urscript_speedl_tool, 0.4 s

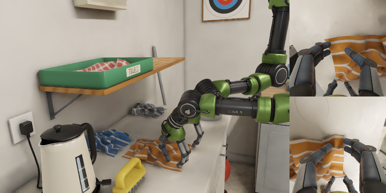R 165 453 910, -1 100 0, 89 1 -45, 29, tips 0 -23 145, 12 22 146, -12 23 146. L 85 455 768, 2 100 -1, -77 2 63, 34, tips 0 26 145, 12 -25 147, -12 -26 146. Base. Camera 482, -1 26 96, 100 5 0

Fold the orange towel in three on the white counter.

speedl(in_tool([0.000, 0.003, 0.023, 0.00, 0.01, 0.00]), a=5) # right
rq_move(195) # right
set_thumb([0.000, 0.000, 0.000]) # right
set_index([0.000, 0.000, 0.000]) # right
set_middle([0.000, 0.000, 0.000]) # right
speedl(in_tool([-0.001, -0.001, 0.021, 0.00, 0.00, 0.00]), a=5) # left
rq_move(182) # left
set_thumb([0.000, 0.000, 0.000]) # left
set_index([0.000, 0.000, 0.000]) # left
set_middle([0.000, 0.000, 0.000]) # left
set_base([0.000, 0.000, 0.000])
